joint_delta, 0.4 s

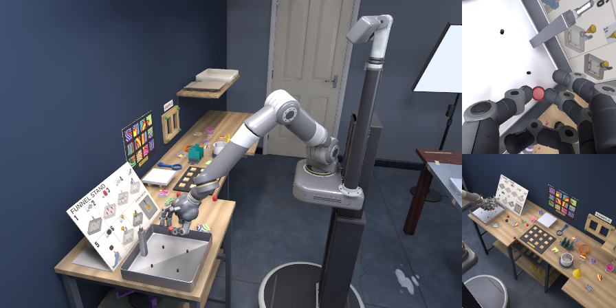R joints -57 45 -22 100 -32 13 100, 638 377 114, 55 5 -83, 72 -53 44, 14, tips 0 -21 175, 30 29 178, 0 17 176, -30 -25 119. Torso joints 814. Base. Camera 150 1334 951, 22 -88 -43, -97 -25 1

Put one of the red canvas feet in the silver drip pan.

R475569506389658531676486t500510496i500500501m500487495r500500501
